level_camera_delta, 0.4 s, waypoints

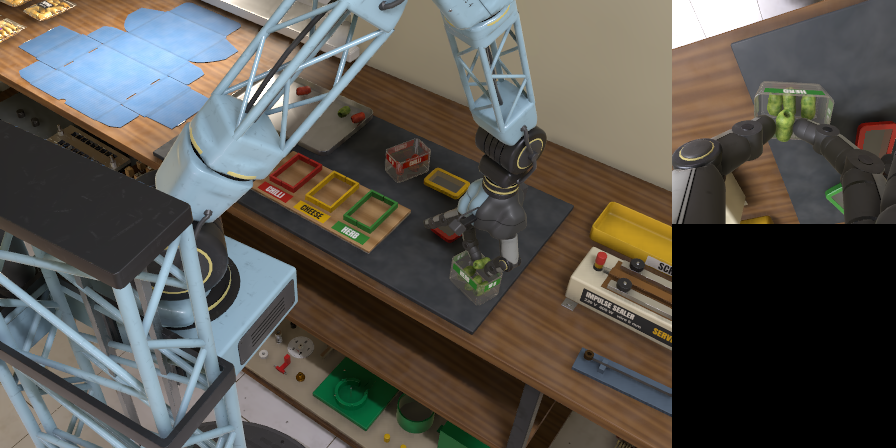R 265 1021 944, -1 100 2, -56 -2 83, 16, tips 0 -20 176, 30 120 161, 0 19 178, -30 115 165. Base. Camera 1119, 0 70 71, 100 0 0

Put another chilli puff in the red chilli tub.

R500500500500500500509t500495500i500502499m500505500r500502499 B500500500
